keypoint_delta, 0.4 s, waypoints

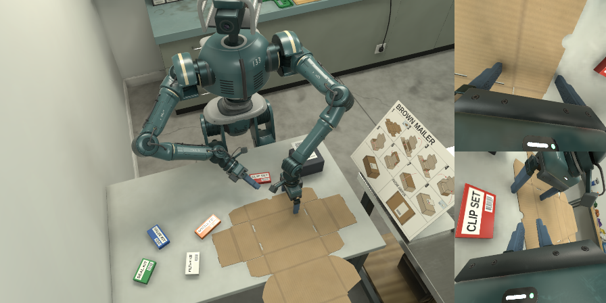R 28 1220 851, 74 51 -44, 19 -79 -58, 25. L 163 1269 809, 1 100 -5, -29 5 96, 110. Base. Camera 1284, -6 76 65, 100 8 0

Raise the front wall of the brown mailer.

R500500499 L503511489498498505500504505 B500500500
